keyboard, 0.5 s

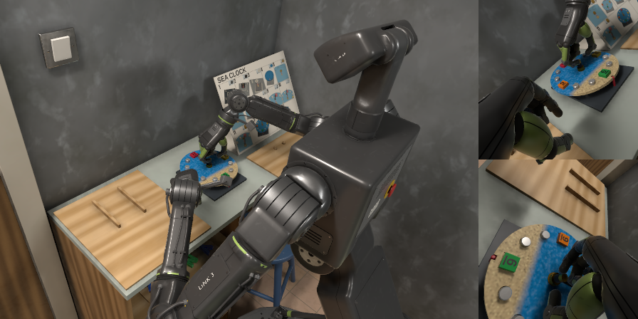R -13 800 1026, 6 99 9, -81 10 -58, 14, tips 17 26 106, 17 67 108, 6 44 74, -10 40 66, -21 39 59. L -51 765 811, 17 93 31, 31 25 -92, 15, tips 15 -26 124, 15 -68 125, 6 -43 74, -10 -41 66, -22 -39 60. Base. Camera 864, 6 61 79, 100 -9 0

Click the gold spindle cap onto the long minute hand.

R> a1 f2 s2 x1 L> x1
